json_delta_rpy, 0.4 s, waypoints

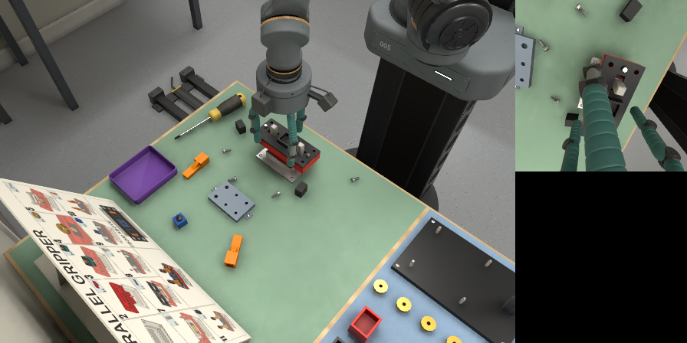R 391 -91 71, 1 1 -100, -49 -87 -1, 94. Base. Camera 840 297 809, -40 -42 -82, -69 72 -3

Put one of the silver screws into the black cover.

{"arm": {"position": {"x": -0.3, "y": 1.3, "z": 9.6}, "rotation": {"roll": 0.0, "pitch": 0.2, "yaw": 0.2}}}
